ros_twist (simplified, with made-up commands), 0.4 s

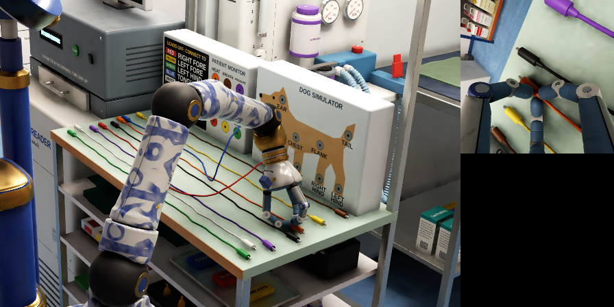R 523 28 6, -1 -51 -86, 0 86 -51, 9, tips 0 -16 130, 9 5 131, -10 5 131. Base. Camera -536 -1068 842, 57 72 -40, 80 -60 5

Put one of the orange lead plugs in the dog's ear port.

twist: {linear: {x: 0.000, y: 0.000, z: 0.035}, angular: {x: 0.00, y: 0.00, z: 0.00}}
gripper: {position: 0.000}
thumb: {thumb_x: 0.000, thumb_y: 0.009, thumb_z: -0.002}
index: {index_x: -0.009, index_y: -0.005, index_z: -0.004}
middle: {middle_x: 0.009, middle_y: -0.005, middle_z: -0.003}
cmd_vel: {linear: {x: 0.000, y: 0.000}, angular: {z: 0.000}}
